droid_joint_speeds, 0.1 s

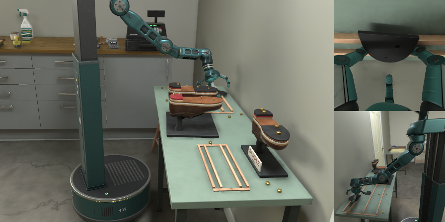R joints 12 44 41 -36 -79 -38, 668 -194 36, 54 -17 -82, 65 71 28, 99, tips 0 -60 153, 50 29 152, -48 28 152. Torso joints 692. Base. Camera -408 -1746 657, 38 84 -39, 91 -40 3

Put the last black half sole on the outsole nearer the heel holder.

[0.00, -0.08, 0.30, 0.02, -0.18, -0.13, 0.34, 0.000, 0.000, 0.000, 0.000, 0.000, 0.000, 0.000, 0.000, 0.000, 0.000, 0.000, 0.000, 0.00]
